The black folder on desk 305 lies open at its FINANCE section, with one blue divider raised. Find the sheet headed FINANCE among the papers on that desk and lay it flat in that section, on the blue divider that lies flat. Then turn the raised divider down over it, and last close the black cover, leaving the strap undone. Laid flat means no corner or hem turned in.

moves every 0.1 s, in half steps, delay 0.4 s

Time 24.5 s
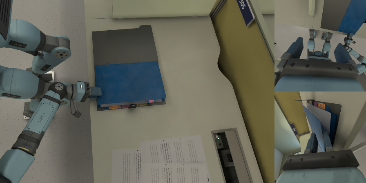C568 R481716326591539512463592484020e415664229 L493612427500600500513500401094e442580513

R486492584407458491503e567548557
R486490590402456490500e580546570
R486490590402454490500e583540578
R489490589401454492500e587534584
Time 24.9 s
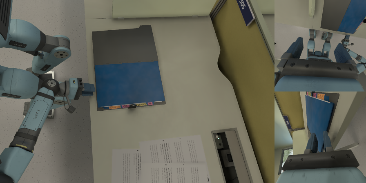C568 R473716332591540513468586459020e416668232 L493612427500600500513500401094e442580513

R490492588402452490500e589522593
R492494586402450490500e591508597
R494496583402450490500e590494602
R494496583405450490500e589482606
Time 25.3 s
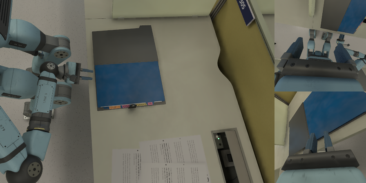C568 R470714351589543513496535407023e432678246 L493612427500600500513500401094e443580512

R496498581405448490500
R497498583405448493500
R498498581408450492500
R507500580423458494500
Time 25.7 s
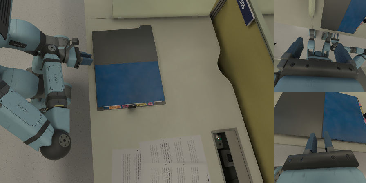C568 R468712370588546512532462413023e452680268 L493612427500600500513500401094e443580513

R518504579441468496500e550444610
R529508575466480501500e544432601
R537508569485492503500e533438583
R534508551495498503500e517460555
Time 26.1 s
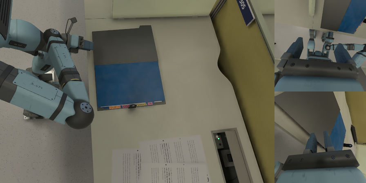C568 R468712388586549512550417477023e470672294 L493612427500600500513500401094e443580513

R522506530499498504500e509472533
R510504513e506484515
R503500505e503492505
hold
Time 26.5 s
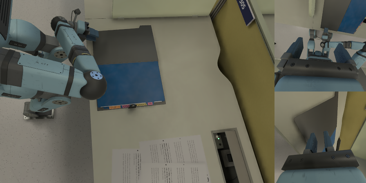C568 R474713405585551511550414511023e480659316 L493612427500600500513500401094e443580512

hold
R501504498
R503510500
R504516501
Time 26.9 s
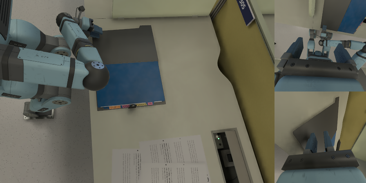C568 R477714409584553511552415512023e481655321 L493612427500600500513500401094e442580513

R504518501
R501516498
R494512495500498500500
R482508490500494500500
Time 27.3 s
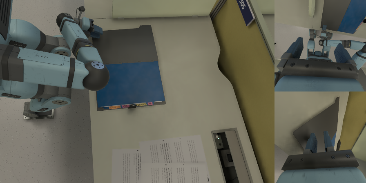C568 R477715409584553511552415512023e481656321 L493612427500600500513500401094e442580513

R471504484500490500500
R464502481500488500500
R461504478500488500500
R465502482502490501500
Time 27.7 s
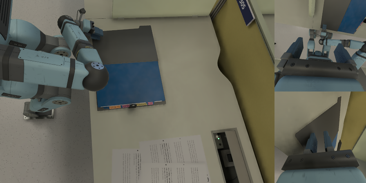C568 R477718409584553512552415512023e481657321 L493612427500600500513500401094e443580512

R470500486500492503500
R479492491500494500500
R482488493501496496500
R472486493504498488500
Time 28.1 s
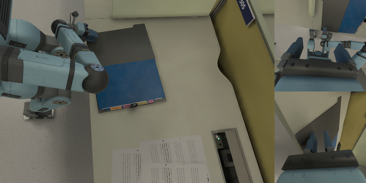C568 R470719405583552519550415516023e481656318 L493612427500600500513500401094e443580513

R458488492506498479500
R448498491510498472500
R446510490511498468500
R458520492511498468500e480548538
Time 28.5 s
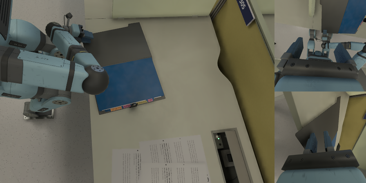C568 R465717403582552523549415518023e481656317 L493612427500600500513500401094e443580513

R473528496510498469500e473562511
R486526499508500478500e472564487
R493518499506500487500e476550478
R497510500501500493500e487526484
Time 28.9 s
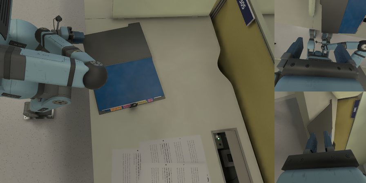C568 R456716401589536527533407514023e479662325 L493612427500600500513500401094e443580512

Re497508495
hold
hold
R506500502e499502492
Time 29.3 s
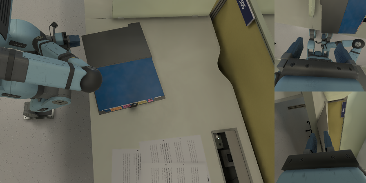C568 R450721401594516530514401508023e473674324 L493612427500600500513500401094e443580513

R512500504e495508483
R521500506500504500500e493512477
R528500510e495508483
R528498510502504501500
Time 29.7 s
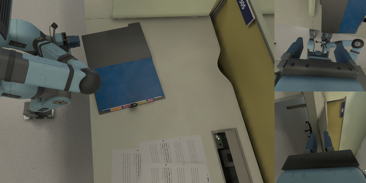C568 R450722401594514530512401508023e473675324 L493612427500600500513500401094e443580513

R524494509504504501500
R515482504509502502500
R507470498513502503500
R505452491525504507500
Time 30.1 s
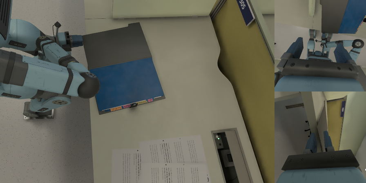C568 R454722402595514528512401508023e472677320 L493612427500600500513500401094e443580513

R506438487535506511500
R506426479547506512500e486514432
R510418469555508514500e479518415
R511420458559510517500e479510415
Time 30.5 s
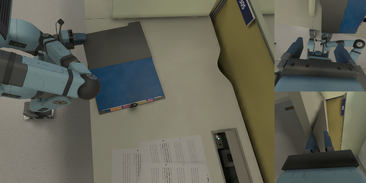C568 R458718403595514527514401501023e472676318 L493612427500600500513500401094e443580513

R514424452559508517500e465520407
R515432443560508515500e458518399
R520440434561510516500
R523450431561510516500
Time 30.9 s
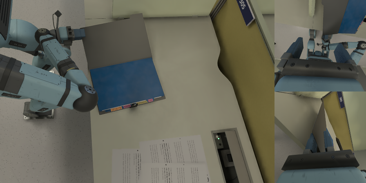C568 R459702398595514527523408467023e470677305 L493612427500600500513500401094e443580513

R522460428560508515500
R526470423560508515500
R529480420560510515500
R529492420559510517500e437464397
